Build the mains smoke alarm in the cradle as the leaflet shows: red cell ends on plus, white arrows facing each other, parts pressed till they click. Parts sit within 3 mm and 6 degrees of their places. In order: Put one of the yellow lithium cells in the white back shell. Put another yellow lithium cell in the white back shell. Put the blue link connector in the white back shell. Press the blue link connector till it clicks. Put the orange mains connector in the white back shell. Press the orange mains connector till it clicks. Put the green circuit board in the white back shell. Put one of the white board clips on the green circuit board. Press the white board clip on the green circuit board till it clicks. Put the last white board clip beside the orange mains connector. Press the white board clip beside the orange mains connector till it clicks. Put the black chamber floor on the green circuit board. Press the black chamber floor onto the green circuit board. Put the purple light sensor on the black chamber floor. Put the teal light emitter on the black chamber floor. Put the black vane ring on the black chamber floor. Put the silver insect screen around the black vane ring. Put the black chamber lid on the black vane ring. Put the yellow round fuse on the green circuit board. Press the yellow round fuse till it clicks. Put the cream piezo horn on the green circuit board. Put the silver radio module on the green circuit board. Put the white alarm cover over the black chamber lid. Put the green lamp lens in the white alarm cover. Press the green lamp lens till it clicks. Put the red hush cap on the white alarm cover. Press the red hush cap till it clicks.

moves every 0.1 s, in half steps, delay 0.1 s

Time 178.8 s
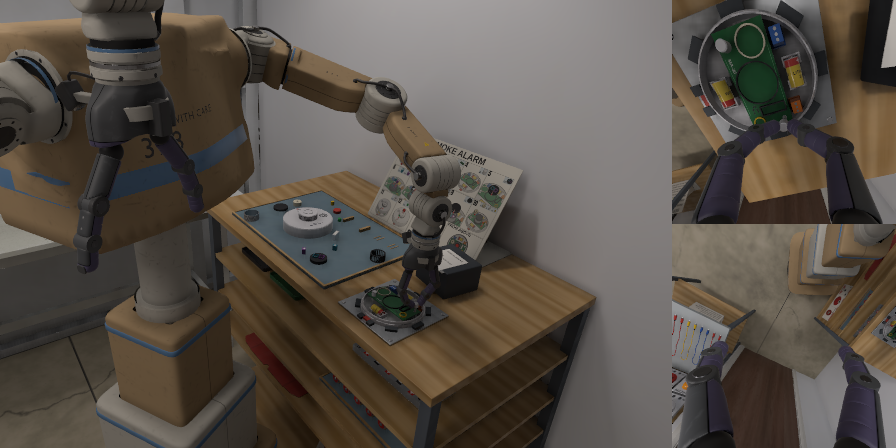C527 R459565367500600500544500590126t500426646i500574647e408496347 L558669484500600501593500537007t500512646i500488646e532568519

hold
hold
hold
L499500504
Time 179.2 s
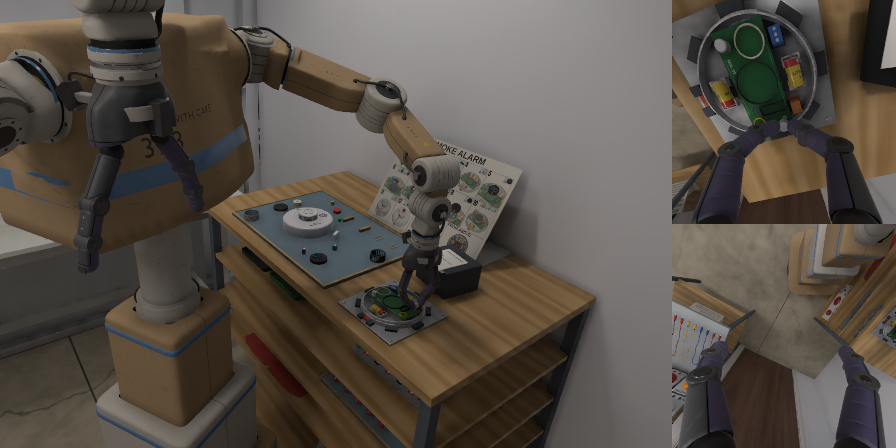C527 R459565367500600500545500590126t500426646i500574647e408496347 L558669484500600500593500537007t500512646i500488646e532568519

L499504504
L497508501
L497510501
L497508503
